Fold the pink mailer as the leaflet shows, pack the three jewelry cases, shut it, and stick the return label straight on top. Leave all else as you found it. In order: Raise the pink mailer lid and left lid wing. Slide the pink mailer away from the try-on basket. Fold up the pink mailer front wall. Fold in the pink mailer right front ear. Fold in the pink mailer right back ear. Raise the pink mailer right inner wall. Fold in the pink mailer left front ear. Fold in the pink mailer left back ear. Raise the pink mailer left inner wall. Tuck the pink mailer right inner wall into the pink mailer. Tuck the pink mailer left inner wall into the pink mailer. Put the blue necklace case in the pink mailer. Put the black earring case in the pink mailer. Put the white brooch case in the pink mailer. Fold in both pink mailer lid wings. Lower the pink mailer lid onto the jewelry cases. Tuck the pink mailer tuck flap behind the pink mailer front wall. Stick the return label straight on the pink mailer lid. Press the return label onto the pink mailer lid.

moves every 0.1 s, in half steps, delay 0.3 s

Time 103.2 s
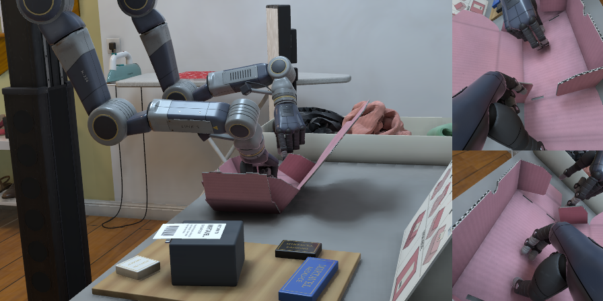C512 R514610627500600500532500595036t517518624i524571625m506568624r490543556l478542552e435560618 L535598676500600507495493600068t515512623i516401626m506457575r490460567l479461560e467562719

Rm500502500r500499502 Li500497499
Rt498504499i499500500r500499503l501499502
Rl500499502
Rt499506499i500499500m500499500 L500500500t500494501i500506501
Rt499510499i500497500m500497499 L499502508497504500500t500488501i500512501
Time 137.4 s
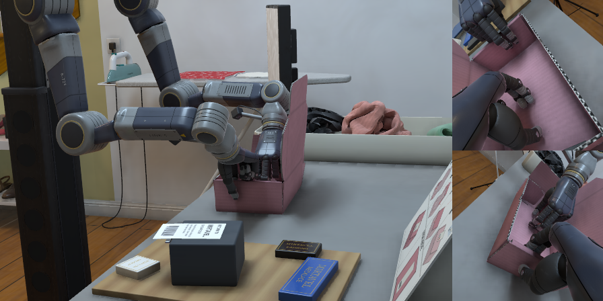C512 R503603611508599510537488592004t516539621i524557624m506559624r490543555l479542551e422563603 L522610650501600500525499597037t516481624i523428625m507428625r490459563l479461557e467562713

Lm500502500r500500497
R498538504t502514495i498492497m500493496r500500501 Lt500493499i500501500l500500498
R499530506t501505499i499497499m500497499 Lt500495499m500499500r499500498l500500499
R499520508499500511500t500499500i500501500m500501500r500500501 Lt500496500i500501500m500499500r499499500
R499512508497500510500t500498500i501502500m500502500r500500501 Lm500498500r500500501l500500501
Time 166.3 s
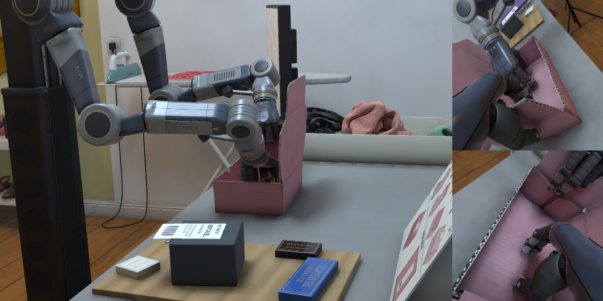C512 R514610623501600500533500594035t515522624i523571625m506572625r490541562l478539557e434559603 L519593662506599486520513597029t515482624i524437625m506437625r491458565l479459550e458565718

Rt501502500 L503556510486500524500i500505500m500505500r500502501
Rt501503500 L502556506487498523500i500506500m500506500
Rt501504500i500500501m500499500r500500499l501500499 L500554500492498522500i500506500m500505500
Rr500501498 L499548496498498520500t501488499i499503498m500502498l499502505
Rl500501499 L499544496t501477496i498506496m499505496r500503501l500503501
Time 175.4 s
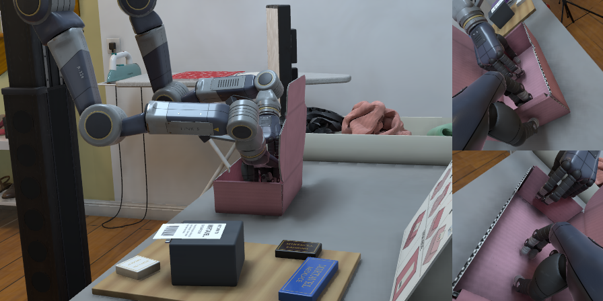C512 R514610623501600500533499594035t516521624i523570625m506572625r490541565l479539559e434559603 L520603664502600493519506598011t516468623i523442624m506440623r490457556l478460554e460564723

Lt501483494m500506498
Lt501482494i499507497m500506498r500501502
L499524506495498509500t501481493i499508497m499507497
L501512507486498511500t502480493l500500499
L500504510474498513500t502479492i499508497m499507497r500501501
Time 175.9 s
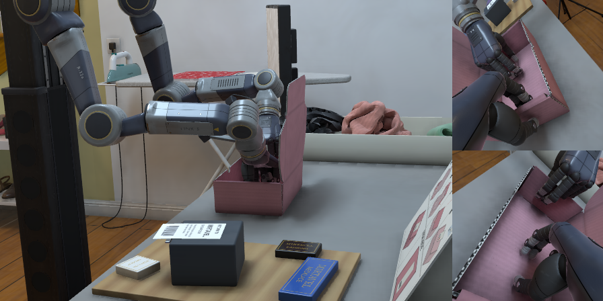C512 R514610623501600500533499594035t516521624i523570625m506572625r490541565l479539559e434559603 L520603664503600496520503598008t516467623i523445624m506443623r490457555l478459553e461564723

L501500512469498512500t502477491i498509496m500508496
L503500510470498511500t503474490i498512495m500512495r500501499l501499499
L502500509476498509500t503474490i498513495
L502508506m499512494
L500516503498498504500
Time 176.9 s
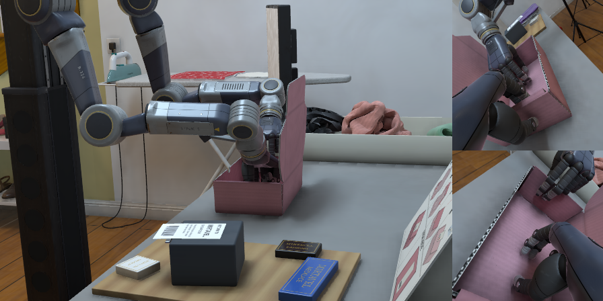C512 R514610623501600500533499594035t516521624i524570625m506572625r490541565l479539559e434559603 L520602664498597475520525595006t516466623i524446625m505444624r489456557l478458551e459564723

L499540498519498505500
L497528500511498507500
L498512501497498510500
L500504503485498510500
L499498506475500510500
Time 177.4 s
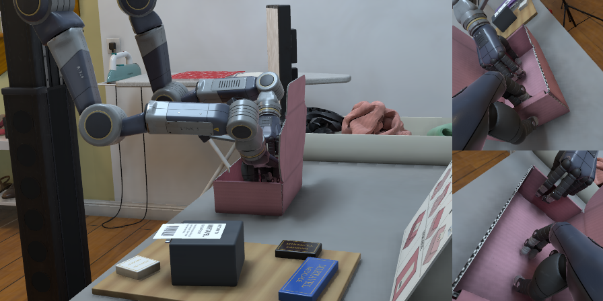C512 R514610624501600500533499594035t516521624i523570625m506572625r490541565l479539559e434559603 L520603664502599490520509598004t516465623i524447624m504445624r490456555l478458551e460564723

L499496506472500509500
L501498504476498509500
L501504502
L500512500500498500500
L499518498510500500500
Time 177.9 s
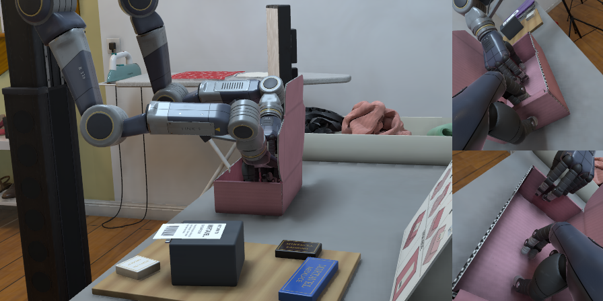C512 R515610624500600500533500594035t516521624i524570625m506571625r490541565l479539559e434559603 L520603665496597477519524595004t515465623i524446624m504444624r490457557l478458551e459565723

L498524497516500500500
L499530496518498501500
L498536497521498501500
L498538497521500501500
L496538495522500503500
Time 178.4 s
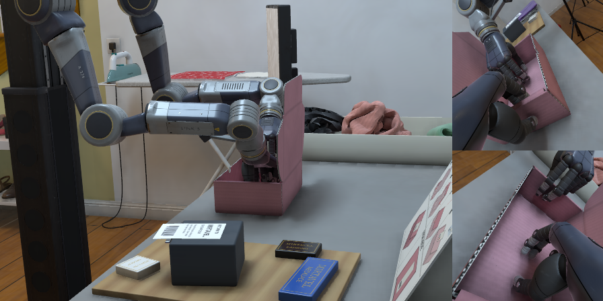C512 R514610624501600500533500594035t516521624i524570625m506571625r490541565l479539559e434559603 L520603665498597477519523595004t515464623i524446625m504444624r490457556l478458551e459564723

L498538497517500505500
L499536498509500505500
L499536498
hold
Lt502480492i497510495m501510495r500500501
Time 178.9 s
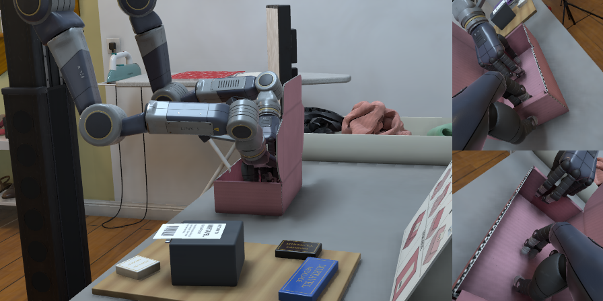C512 R514610624501600500533500594035t516521624i523570625m506571625r490541565l479539559e434559603 L520603664502600491519509598004t515464622i524446624m504444624r490457554l478458551e459564722

Rt499499500i500504500m500502500r500500501 L499532498t501490497i499505498m501505498
Rt499496501i500507501m500505501 L500526500t500501500i501500500m499500500r500500501
Rt499493501i500509501m500508501l500500501 L498520501t500502500i501498500m499498500
Rt500492501i501510501m500508501 L498514501501500507500t500502500i500497500m499497500r500500501
Rt499490501i501511501m500509501 L498508501t500503500i500496500m500496500
Rt499489501i501512500m500508500 L500502503t500509501i500487501m500490501r500502503l500501501
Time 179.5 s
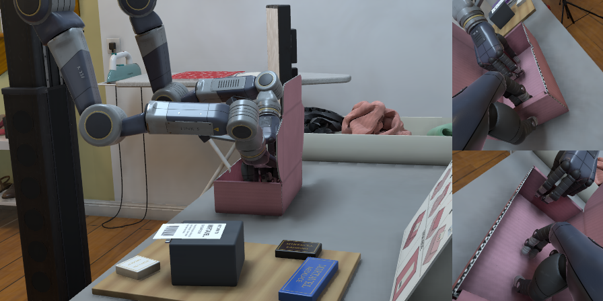C512 R514610623501600500533500594035t515521623i523570625m506572625r490541565l479539559e434559603 L520603664502600492519508598006t515465623i524446624m505444624r490457554l478458551e459564722

Rt498488501i501512500m501507500 L500470503498498504500t500513501i500485501m501487501r500502507l501502505
Rt498487501i500510500m501506500 L501430504495498504500t500509501r500502507l500501503
R493492495t497487501m500504501 L507412512492492503500m501494500r500501507l501502503
R491452489t497486501m500502501 L512420521491482507500i500498500m501498500l501502503
R496414488t499497500i500497501m500499501 L516442530489474509500
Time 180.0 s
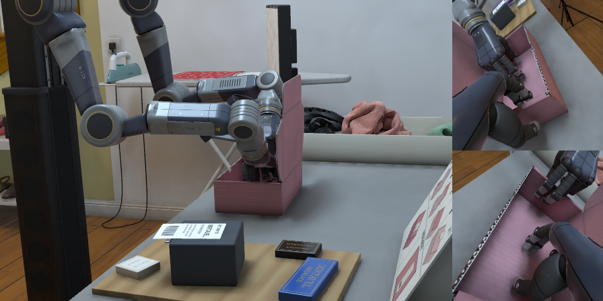C512 R515610624500600500533500594048t517519624i524583625m506582625r490541566l479539560e434559603 L520599665499599490518510598032t515477624i524431625m505431625r490459559l478460554e461564723

R495402491t501505500i500495501m500496500 L517466535491468507500r500500502l500500502
R489408483500506500500t501507500i500495500 L518482539492466509500
R481418469500514500500 L520488538492466509500l500500501
R474440460500524500500 L521488537493466508500l500500501
R469466453501532502500i500499500 L520488535493466508500
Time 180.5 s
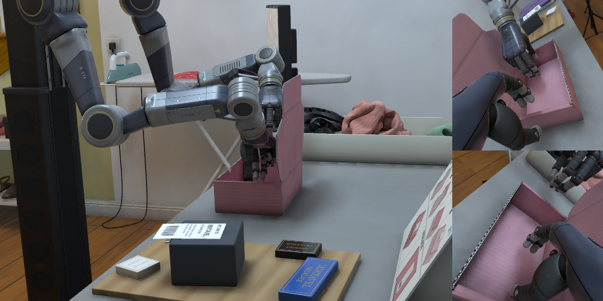C512 R514595622500600500533500594060t514508625i524584626m507583626r490541566l479539560e434559601 L524583671496598482500518598037t515479624i524427625m506427625r490460565l479462558e460564723

R465482452501534502500 L518488536493466508500
R465488452500534500500 L520490538493466508500
R466490453498534501500 L521490537493466508500
R467490452498534501500 L521490537492466509500
R470492452500534500500 L520488538492466509500
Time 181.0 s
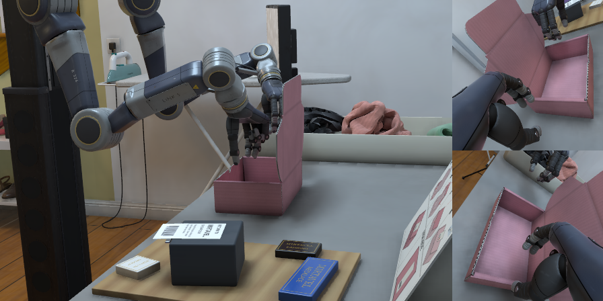C512 R507581611500600501554499584052t515513625i524580625m506581625r490541566l479539560e428561601 L530579681496596473466524591037t515479624i524427625m506427625r490460566l479461559e456565723

R472494451500534500500 L518488536493466508500
R475494451500534500500 L513492526497476505500
R476494450500534500500
R478494449498534501500 L500500503500498500500
R478494449498534501500
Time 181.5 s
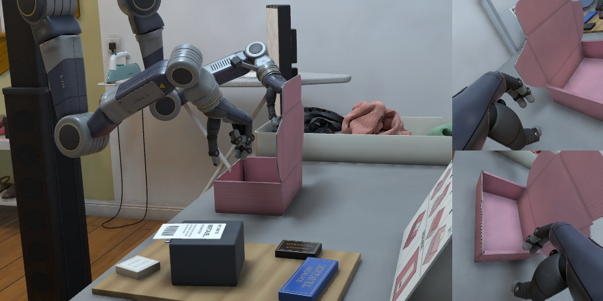C512 R499578597501600500578499562052t515513625i524580625m506581625r490541566l479539560e419564605 L536576691498594465437526573037t515479624i524427625m506427625r490460566l479461559e453566723

R476494450500534500500
R477494452500534500500
R484496467500524500500
R492498486
hold
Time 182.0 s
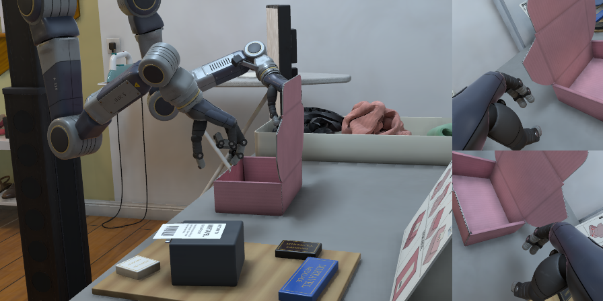C512 R492576582500600500595499530052t515513625i524580625m506581625r490541566l479539560e414566607 L537576692498593464434526570037t515479624i524427625m506427625r490460566l479461559e453566723

R500500500
hold
hold
L497498500
R496500501 L497496500
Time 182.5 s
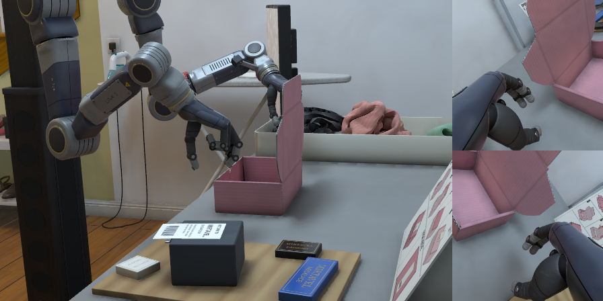C512 R491576579500600500597500523052t515513625i524580625m506581625r490541566l479539560e414566607 L537576692498593464434526570037t515479624i524427625m506427625r490460566l479461559e453566723

hold
R497498500
hold
hold
hold
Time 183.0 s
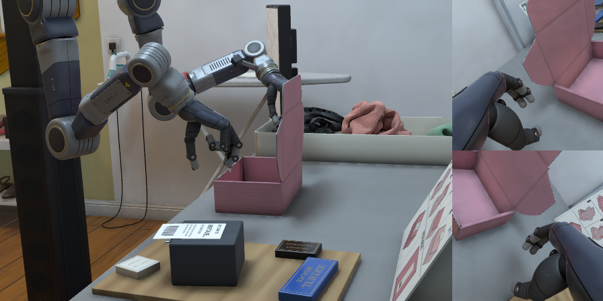C512 R491576579500600500597500524052t515513625i524580625m506581625r490541566l479539560e414566608 L536576692498593464434526570037t515479624i524427625m506427625r490460566l479461559e453566722

B500499500
B501498500
B502496500
B502494500
B502492500
B503491500
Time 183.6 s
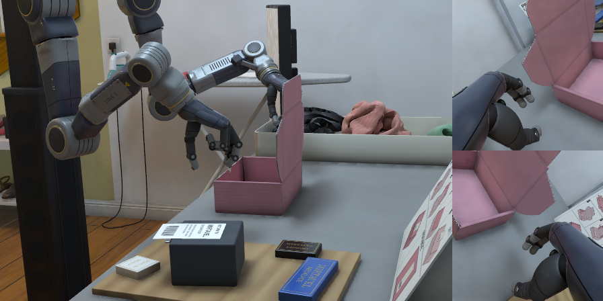C512 R491576578500600500597500523052t515513625i524580625m506581625r490541566l479539560e414566607 L536576691498593464434526570037t515479624i524427625m506427625r490460566l479461559e453566722

B503491500
B503491500
R498500501 B503491500
B503491500
B503492500
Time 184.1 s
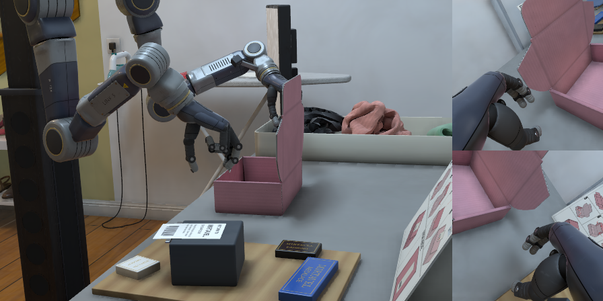C512 R491576573500600500597500523052t515513625i524580625m506581625r490541566l479539560e414566602 L536576686498593464434526571037t515479624i524427625m506427625r490460566l479461559e453566717

B503493500
B502494500
B501496500
B501498500
hold
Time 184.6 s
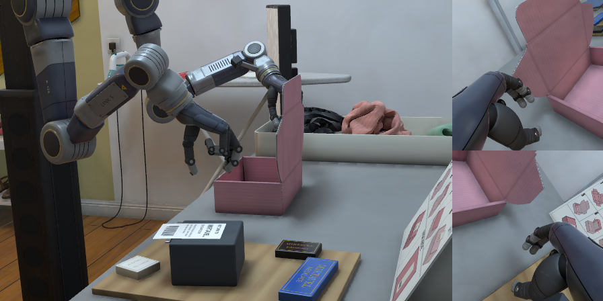C512 R491576568500600500597500523052t515513625i524580625m506581625r490541566l479539560e414566597 L536576681498593464434526571037t515479624i524427625m506427625r490460566l479461559e453566712

hold
L498500501 B500499500
hold
B500498500
hold
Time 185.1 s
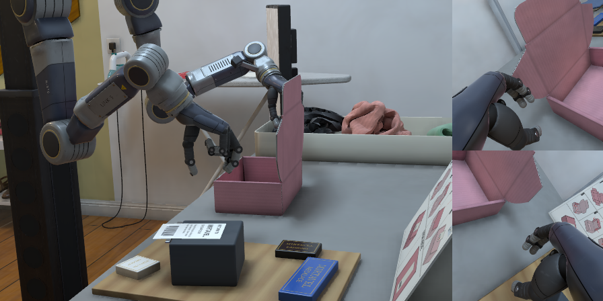C512 R491576568500600500597500523052t515513625i524580625m506581625r490541566l479539560e414566597 L536576681498593464434526570037t515479624i524427625m506427625r490460566l479461559e453566711

B501498500
B501497500
B501497500
B501497500
B501497500
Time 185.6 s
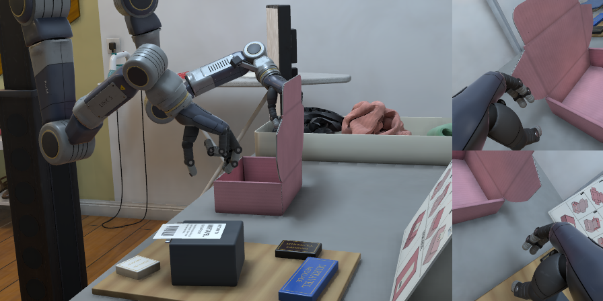C512 R490576567500600500597500523052t515513625i524580625m506581625r490541566l479539560e414566596 L536576680498593464434526570037t515479624i524427625m506427625r490460566l479461559e452566711

B501496500
B502496500
B502496500
B501496500
B501496500
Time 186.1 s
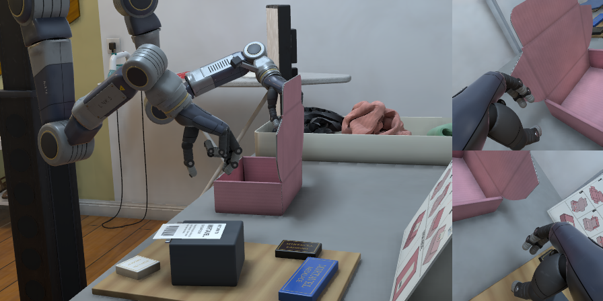C512 R490576565500600500597500523052t515513625i524580625m506581625r490541566l479539560e414566594 L536576678498593464434526570037t515479624i524427625m506427625r490460566l479461559e452566709

B502495500
B502495500
B501495500
B501495500
B502495500
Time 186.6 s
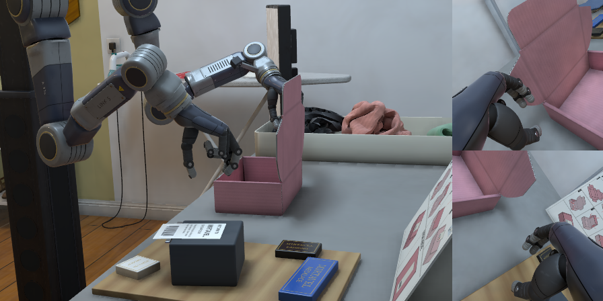C512 R490576562500600500597500523052t515513625i524580625m506581625r490541566l479539560e414566591 L536576676498593464434526570037t515479624i524427625m506427625r490460566l479461559e452566706

B502495500
B502495500
B502495501
B502495500
B501495500
